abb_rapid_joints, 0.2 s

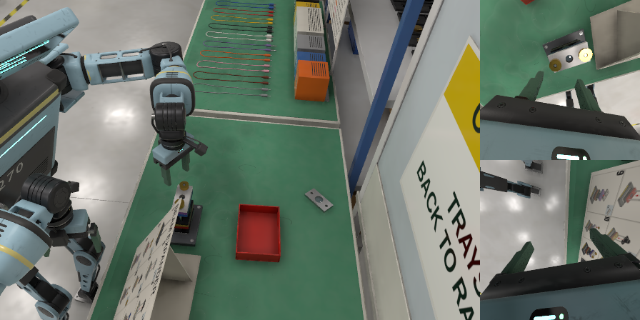R joints 105 42 -75 132 -87 101 -27, 350 -154 191, 0 0 -100, 90 44 0, 110. L joints 116 35 -86 102 -86 95 -132, 485 148 205, 0 0 -100, -32 -95 0, 62. Torso joints 445. Base. Camera 874 -534 1041, -20 68 -71, 95 32 4
T_ROB_R: MoveAbsJ [105.4,42.1,-75.0,131.9,-86.7,101.3,-26.9], vmax, fine, tool0;
T_ROB_R: g_MoveTo 110.0;
T_ROB_L: MoveAbsJ [115.8,35.2,-85.9,102.2,-85.6,95.4,-131.6], vmax, fine, tool0;
T_ROB_L: g_MoveTo 62.2;
Set_torso [445.0];
Set_base [0.0,0.0,0.0];

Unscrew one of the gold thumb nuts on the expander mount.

T_ROB_R: MoveAbsJ [109.7,40.4,-77.5,128.7,-84.7,99.6,-1.3], vmax, fine, tool0;
T_ROB_L: MoveAbsJ [114.9,35.4,-86.2,100.6,-86.6,95.0,-141.5], vmax, fine, tool0;
T_ROB_L: g_MoveTo 50.0;
Set_base [0.2,-0.2,0.0];
